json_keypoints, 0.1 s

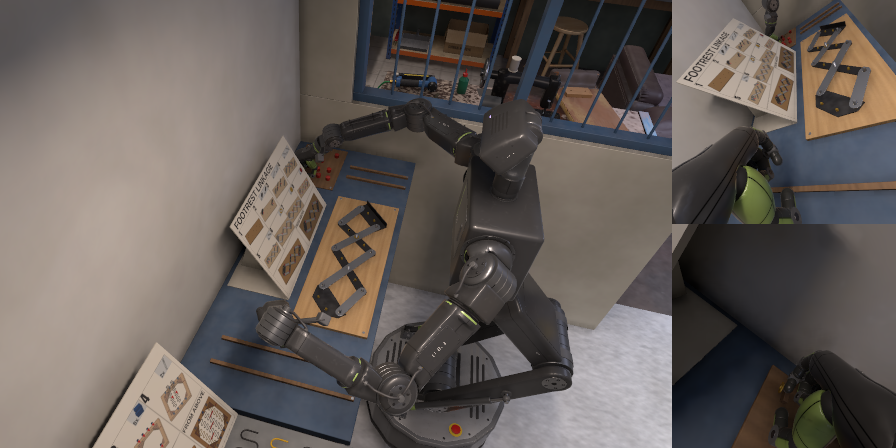R 630 -376 812, 0 0 -100, 100 -4 0, 10, tips 17 29 106, 18 65 108, 7 44 74, -10 40 66, -21 39 59. L 490 339 920, 0 0 -100, -38 93 0, 18, tips 17 -24 106, 17 -70 108, 6 -43 74, -10 -40 66, -21 -39 60. Base. Camera 270 936 1950, 12 -69 -71, -98 -21 4
{"right": {"points": [630.4, -375.2, 932.3, 615.3, -375.1, 812.4, 645.0, -376.3, 812.3], "thumb": [17.1, 29.4, 106.4], "index": [17.5, 64.6, 107.7], "middle": [6.5, 43.7, 74.3], "ring": [-10.0, 40.1, 66.0], "little": [-21.3, 39.2, 59.3]}, "left": {"points": [490.2, 338.6, 1040.4, 482.6, 356.0, 920.4, 496.8, 321.1, 920.4], "thumb": [16.6, -24.1, 106.3], "index": [16.8, -70.5, 107.6], "middle": [6.4, -43.1, 73.9], "ring": [-9.9, -40.0, 65.9], "little": [-21.2, -38.8, 59.8]}, "base": [0.0, 0.0, 0.000]}

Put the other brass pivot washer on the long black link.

{"right": {"points": [630.8, -372.3, 933.1, 615.5, -372.1, 813.1, 645.4, -373.3, 813.1], "thumb": [17.2, 29.2, 106.4], "index": [17.2, 64.5, 107.6], "middle": [6.5, 43.8, 73.9], "ring": [-10.0, 40.1, 65.5], "little": [-21.0, 39.1, 59.3]}, "left": {"points": [490.5, 338.5, 1040.1, 482.8, 356.1, 920.2, 497.0, 321.1, 920.1], "thumb": [16.4, -23.3, 106.0], "index": [16.7, -71.0, 107.7], "middle": [6.4, -43.1, 74.0], "ring": [-10.0, -40.4, 65.4], "little": [-20.9, -38.7, 59.8]}}
